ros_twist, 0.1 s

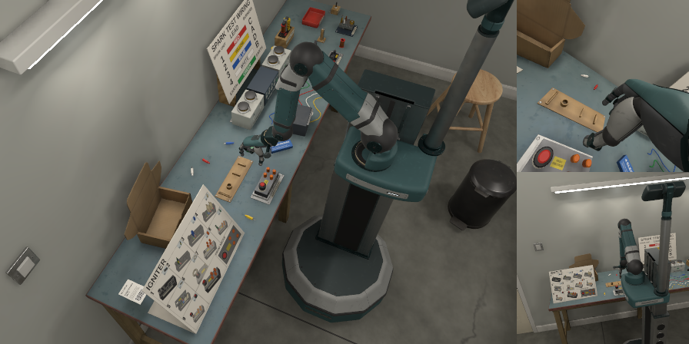R 79 -442 153, 11 -2 -99, -16 -99 0, 48, tips 15 4 124, 15 90 125, 7 44 74. Base. Camera 1058 29 1614, -52 -24 -82, -41 91 0

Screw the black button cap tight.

finished: true
